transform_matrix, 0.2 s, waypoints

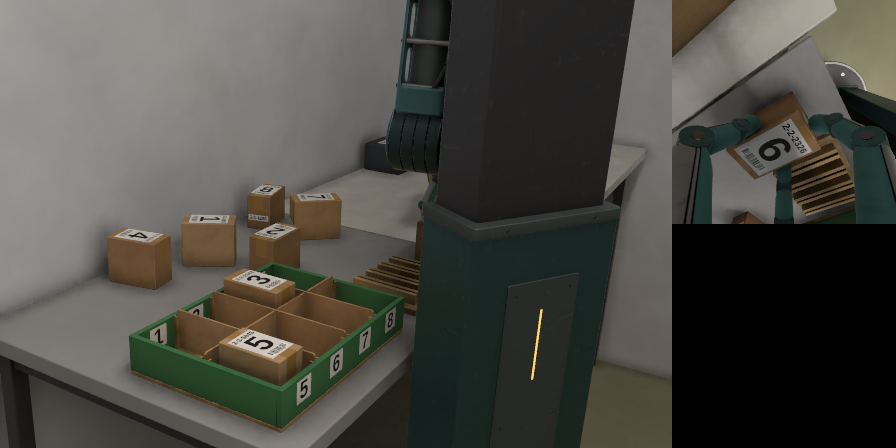R 264 -183 879, 0 0 -100, -86 52 0, 62, tips 0 -39 152, 34 20 152, -34 20 153. Base. Camera -821 644 1333, 83 -45 -32, -46 -89 4
matrix: -0.516 -0.857 0.001 0.264 -0.857 0.516 0.001 -0.183 -0.002 -0.001 -1.000 0.879; gripper: 0.062; thumb: 0.000 -0.039 0.152; index: 0.034 0.020 0.152; middle: -0.034 0.020 0.153
base: 0.000 0.000 0.000

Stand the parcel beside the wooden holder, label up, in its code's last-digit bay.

matrix: -0.516 -0.857 0.002 0.265 -0.857 0.516 0.001 -0.184 -0.002 -0.001 -1.000 0.879; gripper: 0.044; thumb: 0.000 -0.029 0.150; index: 0.022 0.013 0.149; middle: -0.023 0.014 0.149
